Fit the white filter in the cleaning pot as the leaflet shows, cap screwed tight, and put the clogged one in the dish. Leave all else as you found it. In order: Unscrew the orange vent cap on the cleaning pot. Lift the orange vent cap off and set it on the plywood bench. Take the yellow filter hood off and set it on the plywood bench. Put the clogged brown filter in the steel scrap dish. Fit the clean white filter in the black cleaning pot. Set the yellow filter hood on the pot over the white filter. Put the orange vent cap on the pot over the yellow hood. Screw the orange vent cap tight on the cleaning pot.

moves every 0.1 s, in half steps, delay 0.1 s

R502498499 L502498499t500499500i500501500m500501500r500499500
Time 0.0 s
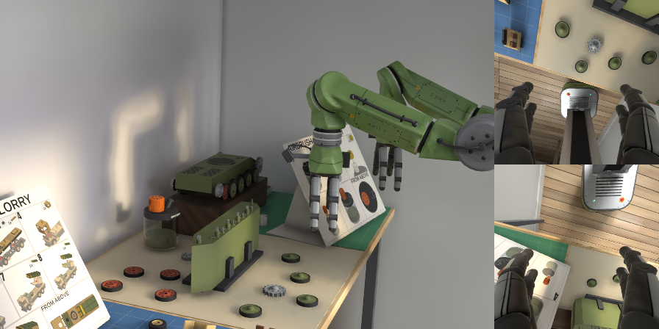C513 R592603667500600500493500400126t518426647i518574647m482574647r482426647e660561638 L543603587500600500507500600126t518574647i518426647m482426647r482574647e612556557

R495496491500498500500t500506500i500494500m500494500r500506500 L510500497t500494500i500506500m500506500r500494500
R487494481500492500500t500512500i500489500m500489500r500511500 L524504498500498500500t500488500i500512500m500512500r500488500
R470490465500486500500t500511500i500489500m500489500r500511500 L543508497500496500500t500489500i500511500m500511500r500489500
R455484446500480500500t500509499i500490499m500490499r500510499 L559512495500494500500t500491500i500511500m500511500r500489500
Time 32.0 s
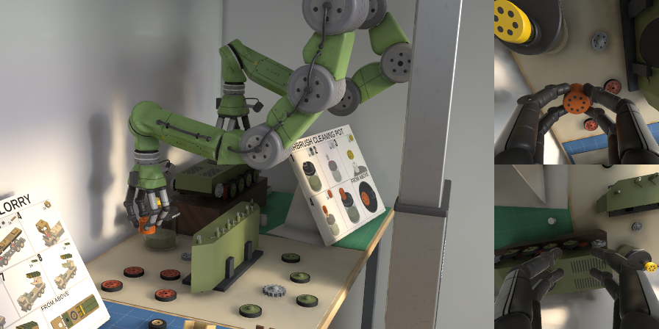C513 R492596708500600500451500413042t518471647i518529647m482529647r482471647e565555692 L443632640501600500578499437018t519516646i518483645m482483646r482516645e513572609

L503564501t499493497i501509497m501510496r501489496
L503542501t499492497i501511496m501512495r501487495
L501524502t499493498i501510497m501511497r501489496
L502514499501500502500t500498499i500503499m500504499r500496499
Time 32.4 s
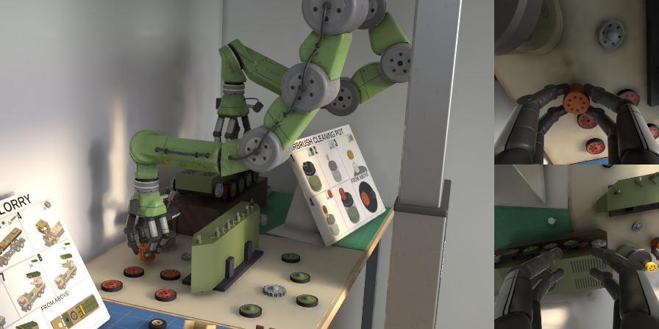C513 R492596708500600500451500413042t518471647i518529647m482529647r482471647e565555692 L443647640501600500578499437018t519516645i518483645m482483645r482516645e513573610

L500508500t500501500i500499500m500499500r500501500
L500504500t500502500i500499500m500499500r500501500
Lt500502500i500498500m500498500r500502500
Lt500502500i500498500m500498500r500502500
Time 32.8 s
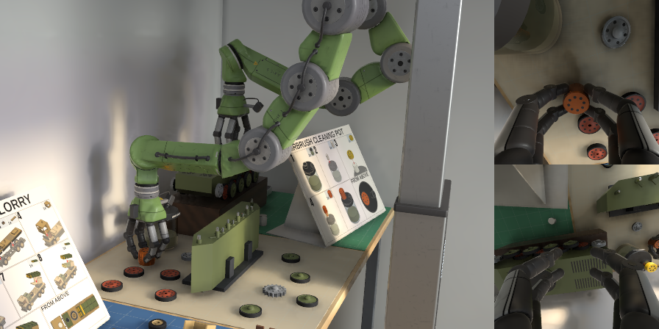C513 R492596708500600500451500413042t518471647i518529647m482529647r482471647e565555692 L443650640500600500578500437021t519518646i518481645m482481646r482518646e513573610

Lt500506500i500495500m500495500r500506500
Lt499507500i500493500m500493500r500507500
Lt499503501i500497501m500498501r500503501
L503488501t500505501i500494501m500495501r500506501
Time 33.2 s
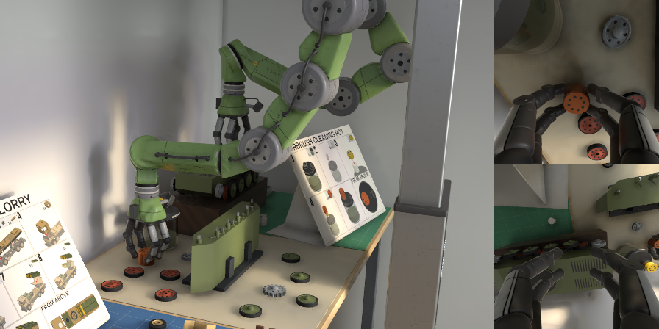C513 R492596708500600500451500413042t518471647i518529647m482529647r482471647e565555692 L443650640500600500578500437031t519524646i518476646m482476646r482523646e513573610

L503472501i500496501
L503448501500504500500m500496500
L504428503500510500500
L505412513500530500500
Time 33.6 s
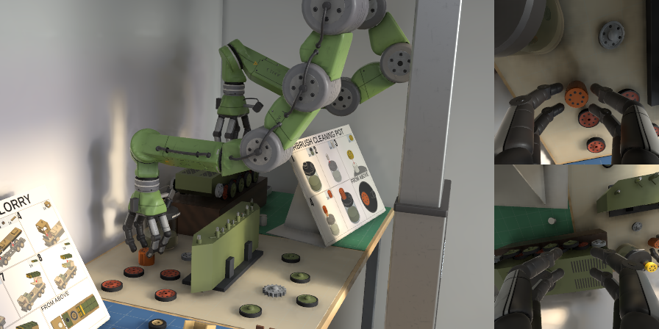C513 R492596708500600500451500413042t518471647i518529647m482529647r482471647e565555692 L443644640500600500577500436041t519528647i518472647m482472647r482528647e514574609

L508402527499556498500
L513404545499574498500
L515412562499582498500
L520432575499580498500
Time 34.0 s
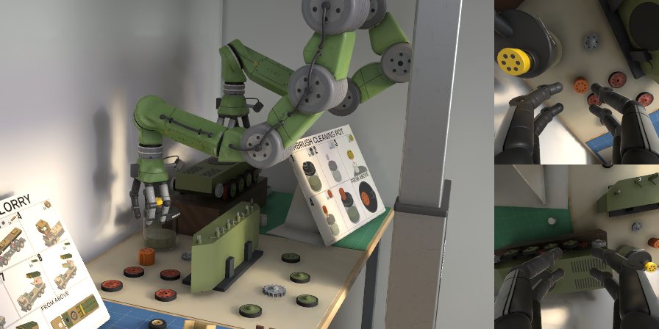C513 R492596708500600500451500413042t518471647i518529647m482529647r482471647e565555692 L444624646499600500549501413042t519528647i518471647m482471647r482529647e514571611

L522448583499576498500
L520468575499564498500
L515484558500546500500
L512496535502528499500
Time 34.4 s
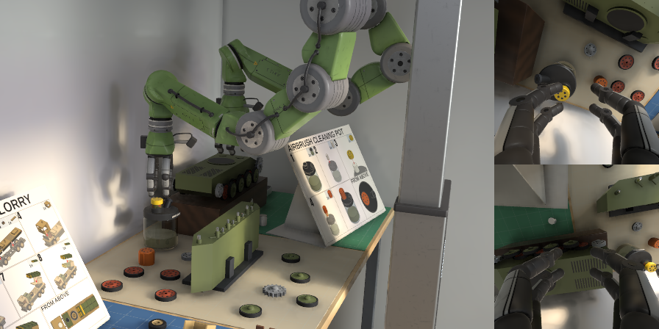C513 R492596708500600500451500413042t518471647i518529647m482529647r482471647e565555692 L449613662500600500497500400041t519528647i518471647m482471647r482529647e511566619

L506504515502514499500
hold
hold
hold
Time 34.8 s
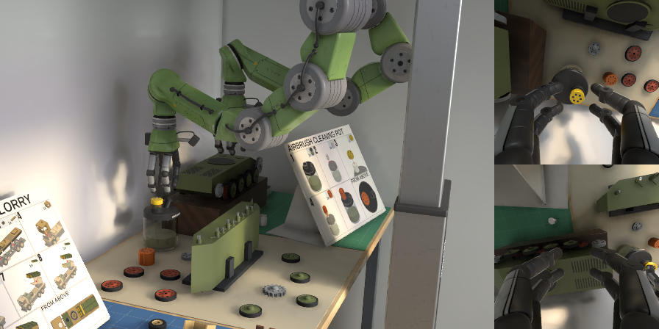C513 R492596708500600500451500413042t518471647i518529647m482529647r482471647e565555692 L450613667500600500483500401041t519528647i518471647m482471647r482529647e511565621

hold
hold
L504510498t500499500i500501500m500502500r500499500
L503524496t500496499i500506499m500506499r500494499
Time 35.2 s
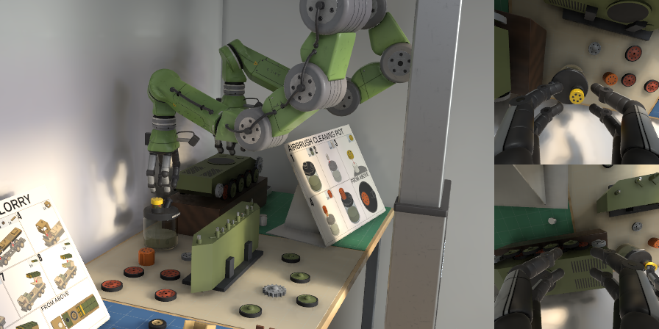C513 R492596708500600500451500413042t518471647i518529647m482529647r482471647e565555692 L450613667500600500483500401041t519528647i518471647m482471647r482529647e511565621

L503532496t500498500i500502500m500502500r500498500
L501534497t500497499i500504499m500505499r500495499
L502528499t500499500i500501500m500502500r500499500
L502518499t500493500i500507500m500507500r500493500
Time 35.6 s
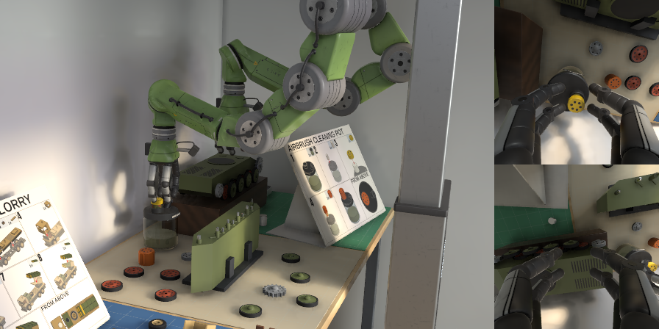C513 R492596708500600500451500413042t518471647i518529647m482529647r482471647e565555692 L450620667500600500483500401034t519525646i518475646m482476646r482525646e511567621

L502508499t500495500i500504500m500503500r500496500
L502502499t500497499i500505499m500505499r500495499
hold
Lt500501500
hold
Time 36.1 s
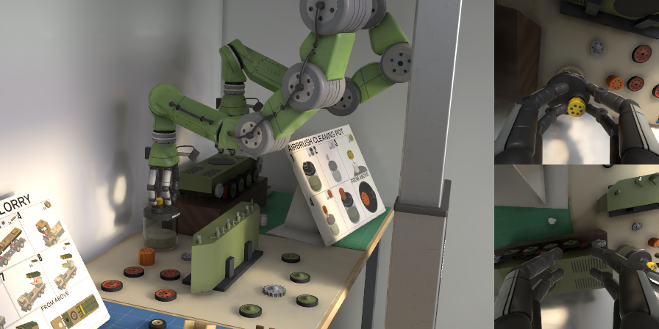C513 R492596708500600500451500413042t518471647i518529647m482529647r482471647e565555692 L450622667500600500483500401024t519520645i518481645m482479646r482522646e512567621

hold
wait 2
R490502485500498500500t500502500i500498500m500498500r500502500 L502482499
R472506470500494500500t500504499i500494499m500494499r500506499 L501466497
R452510449500490500500t500502500i500498500m500498500r500502500 L494466489
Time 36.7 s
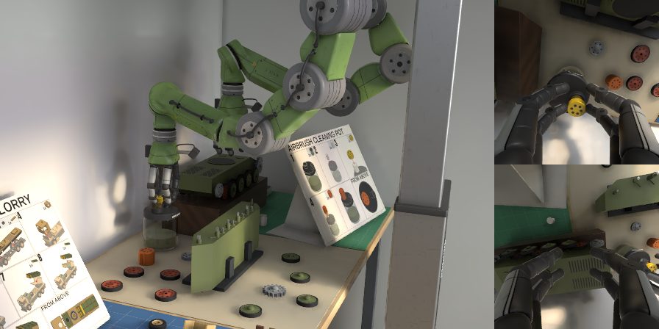C513 R490596706500600500452500412040t518472647i518528647m482528647r482472647e564555692 L450620667500600500483500401024t519521646i518481645m482479646r482522646e512567621

R436516432501488502500t500504499i500496499m500496499r500504499 L487480475
R424518418501486502500t500500501i500501500m500501500r500499500 L477510458
R419518412500484500500 L469536442500498500500
R418518410498484501500t500499500 L460556426
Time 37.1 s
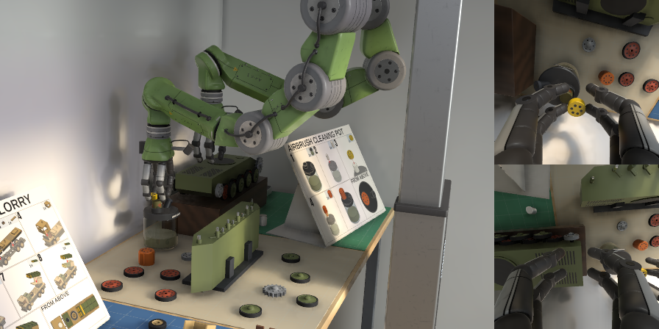C513 R476600692501600501461501408034t518475647i518525646m482525646r482475646e552557691 L446619660500600500483500401024t519521646i518481645m482479646r482522646e510566619

R419520412499484503500 L454564418500496500500
R419524414499484503500 L452568415
R425530420497484504500 L452566415
R443538440497488504500 L454566416499498503500
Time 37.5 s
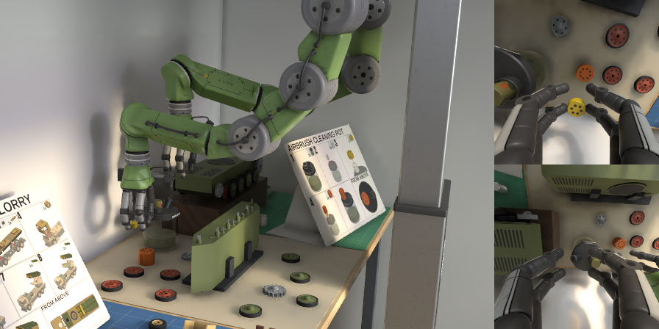C513 R457605673502600501473501404035t518474646i518526646m482526646r482474646e534556685 L435633643501600500485501401024t519521646i518481645m482479646r482522646e507568613

R463544461 L456566419
R485536481497498504500 L464558433499498503500
R500520496497498504500 L474548452
R504506503 L487534475499498503500
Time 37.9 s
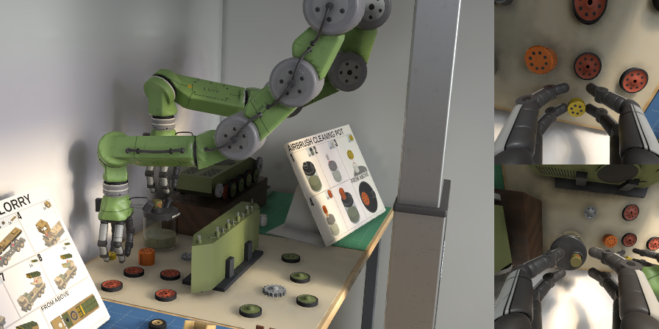C513 R450614666501600500477501403035t518474646i518526646m482526646r482474646e525555680 L426647627501600500487500401024t519521646i518481645m482479646r482522646e500567608

L498522492
R504500503 L502512499t500501500i500498500m500501499r500499499
L503508501t500504501i500494501m500497500r500502500
L501504502t500506500i500492501m500495500r500505500
